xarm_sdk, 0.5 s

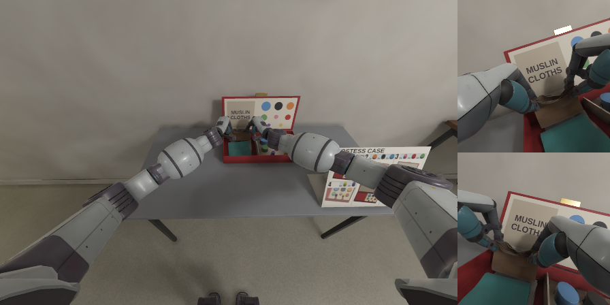R 866 -120 125, 47 40 -78, 86 0 52, 0, tips 21 46 155, 25 67 156, 9 56 79. L 864 -7 125, 49 -31 -82, -86 -2 -51, 0, tips 20 -46 155, 25 -67 156, 9 -56 81. Base. Head 0 48. Camera 127 0 733, 67 0 -74, 0 -100 0
right.set_servo_cartesian([865.9, -120.5, 124.9, 146.6, -20.1, 102.9])
right.set_gripper_position(0)
right.move_thumb(20.7, 45.7, 154.5)
right.move_index(24.8, 67.3, 155.8)
right.move_middle(8.9, 55.8, 78.7)
left.set_servo_cartesian([864.4, -7.2, 125.2, -148.3, -16.1, -98.5])
left.set_gripper_position(0)
left.move_thumb(19.8, -46.1, 155.2)
left.move_index(25.1, -66.6, 155.7)
left.move_middle(8.9, -55.5, 81.3)
base.move(0.0, 0.0, 0.0)
head.move(0.0, 47.9)

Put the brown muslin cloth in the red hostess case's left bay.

right.set_servo_cartesian([838.4, -121.4, 104.3, 152.4, -21.3, 100.7])
right.move_thumb(23.0, 63.9, 148.8)
right.move_index(27.5, 50.4, 149.8)
right.move_middle(8.9, 55.6, 78.9)
left.set_servo_cartesian([836.8, -8.0, 104.8, -154.1, -16.6, -96.8])
left.set_gripper_position(2)
left.move_thumb(21.8, -61.1, 151.2)
left.move_index(26.6, -55.8, 152.7)
left.move_middle(8.9, -55.5, 81.5)
base.move(-0.1, 0.2, 0.0)
head.move(0.1, 47.9)
